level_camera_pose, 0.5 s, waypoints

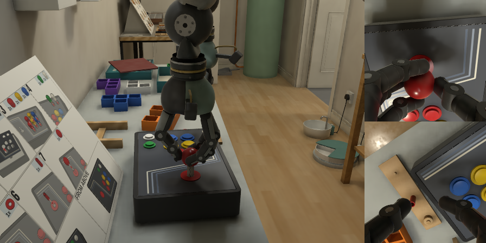R 41 277 781, 1 100 0, -41 0 -91, 30, tips 0 -25 145, 23 103 129, 0 23 147, -23 103 129. L 7 301 571, -1 100 1, -100 -1 4, 27, tips 0 16 143, 23 -5 141, 0 -28 148, -23 -7 143. Base. Camera 404, 0 38 92, 100 1 0
R510569445501600500459500409030t500500500i500500500m500500500r500500500 L502575393499600501400499504027t500500500i500500500m500500500r500500500 B500500500

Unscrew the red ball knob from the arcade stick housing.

R510569445501600500458501409031 L503575392499600500452499412013t500477487i500502499m500532489r500500501 B500499500
